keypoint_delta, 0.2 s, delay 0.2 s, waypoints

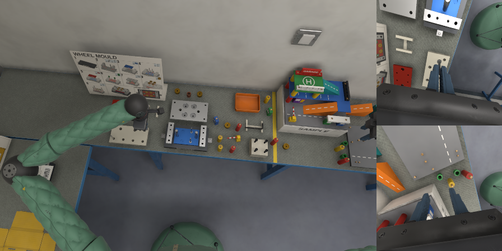R 792 1076 366, 0 100 0, -27 0 -96, 44. L -196 1068 402, -1 100 -1, -10 -1 -99, 5. Base. Camera 1248, 0 94 35, 100 0 0

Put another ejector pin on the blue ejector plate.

R500500499500500502500500502 L598500513504501506503500497 B500500500
